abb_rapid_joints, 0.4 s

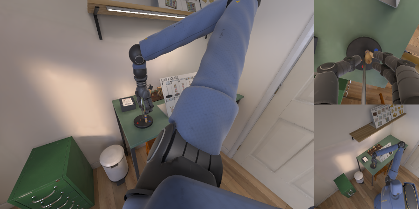R joints 24 132 -32 134 -63 25 -33, 345 -626 103, -3 0 -100, -89 46 3, 28, tips 0 -25 176, 15 25 178, -15 25 177. Torso joints 581. Base. Head -72 32. Camera 80 -94 519, 26 -80 -53, -95 -31 0
MoveAbsJ [23.9,131.5,-32.0,134.3,-63.3,25.3,-32.7], vmax, fine, tool0;
g_MoveTo 27.6;
Set_thumb [0.0,-25.0,176.0];
Set_index [15.2,24.8,177.6];
Set_middle [-15.2,25.3,177.3];
Set_torso [581.5];
Set_base [0.0,0.0,0.0];
Set_head [-71.8,32.0];

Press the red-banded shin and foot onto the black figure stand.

MoveAbsJ [25.6,136.0,-26.5,131.4,-67.6,34.0,-29.7], vmax, fine, tool0;
g_MoveTo 28.6;
Set_thumb [0.0,-26.0,177.0];
Set_index [15.2,24.6,178.2];
Set_middle [-15.2,24.2,177.9];
Set_base [0.0,-0.1,0.0];
